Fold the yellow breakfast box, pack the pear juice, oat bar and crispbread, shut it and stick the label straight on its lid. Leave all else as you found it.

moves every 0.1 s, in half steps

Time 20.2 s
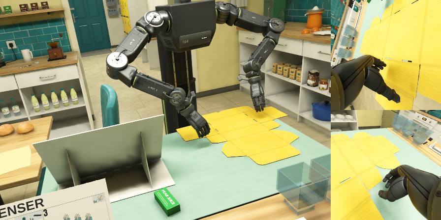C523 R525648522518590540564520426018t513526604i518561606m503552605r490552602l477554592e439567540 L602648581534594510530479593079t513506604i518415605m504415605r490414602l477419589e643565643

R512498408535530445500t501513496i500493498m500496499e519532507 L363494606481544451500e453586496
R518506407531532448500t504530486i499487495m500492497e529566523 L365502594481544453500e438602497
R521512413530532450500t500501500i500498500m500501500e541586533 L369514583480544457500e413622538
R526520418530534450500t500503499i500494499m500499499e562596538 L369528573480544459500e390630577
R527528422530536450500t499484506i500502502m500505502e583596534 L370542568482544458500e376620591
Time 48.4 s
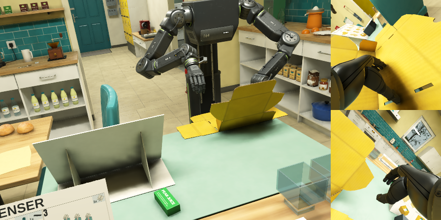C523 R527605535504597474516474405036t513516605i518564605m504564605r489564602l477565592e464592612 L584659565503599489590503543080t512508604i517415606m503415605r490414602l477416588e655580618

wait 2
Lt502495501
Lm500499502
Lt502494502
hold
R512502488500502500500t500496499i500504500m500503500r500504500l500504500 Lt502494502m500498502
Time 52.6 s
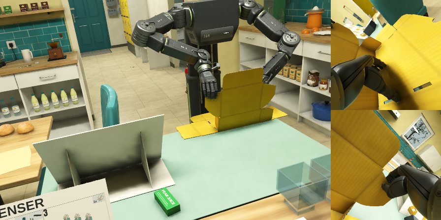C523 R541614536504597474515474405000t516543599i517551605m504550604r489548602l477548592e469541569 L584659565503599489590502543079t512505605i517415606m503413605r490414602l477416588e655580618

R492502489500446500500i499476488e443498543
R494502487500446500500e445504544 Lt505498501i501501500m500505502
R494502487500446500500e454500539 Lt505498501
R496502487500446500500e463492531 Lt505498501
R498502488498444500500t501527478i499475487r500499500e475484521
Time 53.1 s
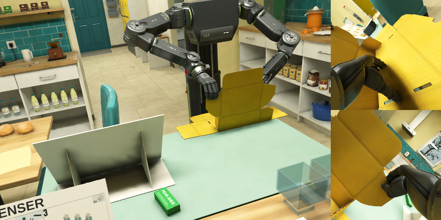C523 R540614534513597478548474416000t517543599i518551605m504549604r490546601l477548592e459540577 L584659565503599489590503543079t512506605i518416605m503414605r490414602l477416588e655580618

R500502488498444500500 Lt505498501m500505501
R502502487498444500500 Li500499500
R504502487500444500500t501527479m500493497r501495498
R506502487500444500500
R508502486500444500500
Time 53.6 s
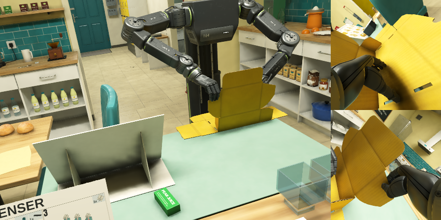C523 R541614532521597484575474439000t516543599i516552605m504548604r490544601l477548592e458536577 L583659565503599489590502543079t512507604i518415606m503414605r490414602l477416588e655580618

R510502486498446500500 Lt505498500
R510502488498450500500
R509500492498464500500t500527478r500498499 Li500499499
R506500497500478502500 Lt505497501m501505501
hold
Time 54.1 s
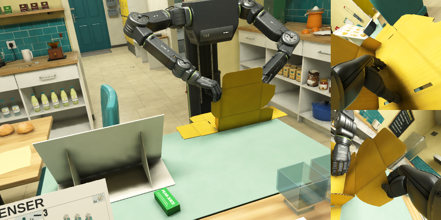C523 R542614530525597491589474464000t516543599i516552605m504548604r490544601l477548592e463532573 L583659565502599489590503543080t513508604i518415605m503415605r490414602l477416588e655580618

Ri500474486r500499500 Li500499500
R504500501498498500500 Lt505496501
R504500501498502500500 Li500499500m501505502
R501500506498518500500r500501501
R498500513498534500500
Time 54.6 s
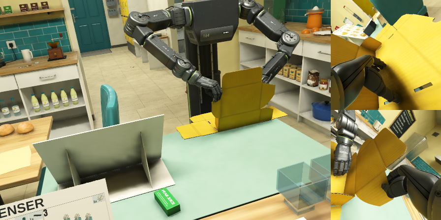C523 R542614530524597491589474463000t516543599i517552605m504548604r490544602l477548592e463531573 L584659565503599489590502543080t513507604i518415605m503414605r490414602l477416588e655580618

R497498517500546500500
R495498519500552500500t500528478r500502500 Lt504496502
R495498519500554500500
R493498519498554500500r500500499e481532520
R493498519498554500500t500527478i499474487r500494497
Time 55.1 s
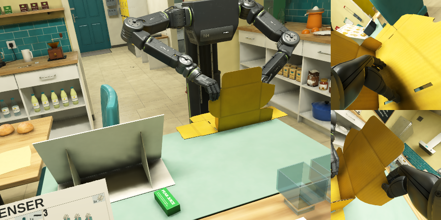C523 R541614533520597483572474436000t516543599i517552605m504549604r490547602l477548592e457538579 L584659565503599489590503543080t513507604i518414605m503414605r490414602l477416588e655580618

R495498517498550500500t499520487i499481492m500495498r500496498
R496500511500536500500t499506497i500494499m500498500r500499500 Lt504496501
Rt500499500i501500500m500501500r500503501l500501500 Li500501501m500506502
Rt500498500i503501500m500501500r500504501l500502500
Rt500498500i501501500m500502500r500504500l500503500
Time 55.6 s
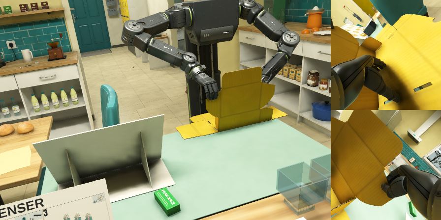C523 R540614535515597479556474421000t517542599i517554606m504550605r489547602l477549592e456540579 L584659565503599489590503543079t513506604i518414605m503414605r490414602l477416588e655580618

Rt499497500i500501499m500502499r500504500l500503500
Rt498487503i500505500m500507500r500509500l500509500
Rt497480504i500511499m500510500r500510500l499512500 Lm500506501
Rt497482504i500509500m500508501r500510500l500510500 Lt504496501
Rt498488503i500505500
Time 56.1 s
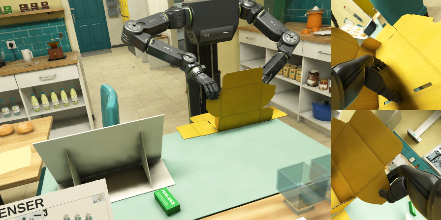C523 R540614535515597479556474421025t514524603i517564605m504560605r489559602l476562592e456541579 L583659565502599489590503543080t513507604i518415606m503414605r490414602l477416588e655580618

Rt499494501 Lm501506501
hold
R500494502500502500500
R501476506500508500500t500499500
R500454512500512500500 Lm500507502
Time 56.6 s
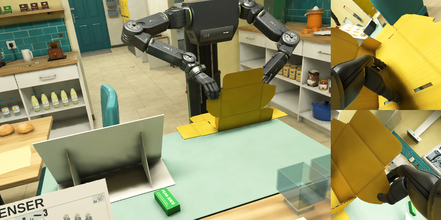C523 R540613535515597479555474420032t513518604i517565605m504561605r489562602l477563592e456540579 L583659565503599489590502543080t513507604i518415606m503414605r490414602l477416588e655580618

R499440516500516500500 Li500500499
R497436517500516500500
R498454513500512502500i500499500 Lt504495501
Ri500498500
Ri500496500 Li500500501m501507502
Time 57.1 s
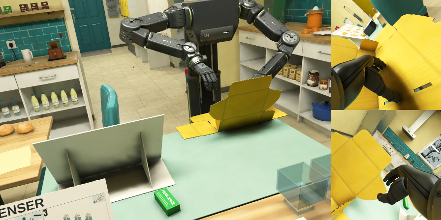C523 R539603538513597478547474416032t513518604i517564605m504561605r489562602l477563592e454537581 L583659565502599489590503543080t513507604i518415605m503414605r490414602l477416588e655580618

hold
Lt504496501
hold
hold
R492502501500502500500
R447510497500512500500
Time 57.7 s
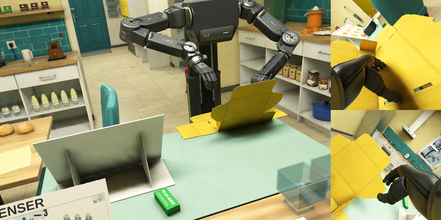C523 R539603538513597478547474415030t513518604i517561605m504561605r489562602l477563592e454537581 L584659565502599489590503543080t513507604i518415606m503414605r490414602l477416588e655580618

R400524496500520498500t500496500i500503500m500503500r500503500l500503500
R389550506503516491500t500492500i500508500m500508500r500507500l500507500 Li500501499
R409576523505508483500l500507500 Lm500507501
R440602550507494470500 Lt503496501
R460620572509486460500 Lm501507501
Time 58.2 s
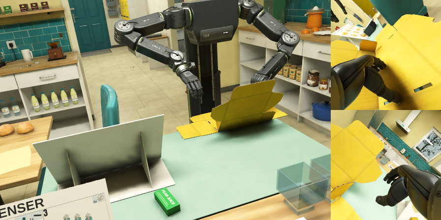C523 R523611539516596478539473412044t513511604i517568605m504568605r489568602l476570592e444541595 L583659565502599488590503543079t512507604i518416605m503415605r490414602l477416588e655580618

R469628597509482458500 Li500499501
R472630617507480462500
R476624635504480469500
R482614648499482472500
R491596650494486477500
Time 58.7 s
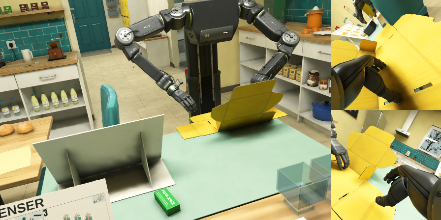C523 R517638561543589484541465416046t513510604i517569605m504569605r489569602l477571592e443550600 L583659565502599489590503543080t513507604i518415606m503415605r490414602l477416588e655580618

R500580648489490484500
R530564643478496492500
R566550640467504498500
R607542633458510502500e570652526
R638540621452516503500e587674564 Li500500499
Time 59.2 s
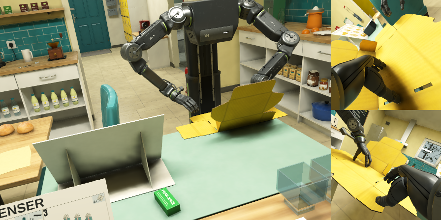C523 R524650589550582471540449424046t513510604i517569605m504569605r489569602l477571592e451569600 L583659565502599489590503543080t513507604i518415606m503415605r490414602l477416588e655580618

R650550597453520500500e600678602 Li500500499m501507502
R647564573457522496500e613664628 Li500500499
R612558547469518496500e596618613 Li500499498
R568540526
Li501498498
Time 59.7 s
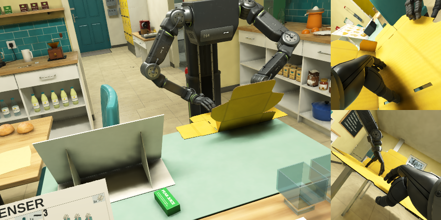C523 R549660602546570445530429436046t513510604i517569605m504569605r489569602l477571592e469598619 L584659565502599489590503543079t513507604i517415605m503414605r490414602l477416588e655580618

hold
Li500499501
Li500501502
Lm501508502
hold
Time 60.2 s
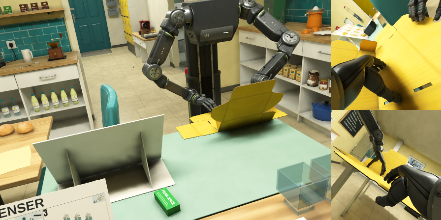C523 R550661602546569444530429436046t513510604i517569605m504569605r489569602l477571592e470599621 L584659565502599489590503543081t513507604i518413605m503414605r490414602l477416588e655580618

R503500491 Lm501508501
R510502466e498500502
R519496446e496500509 Li499501500
R521474449e486494513
R520446464
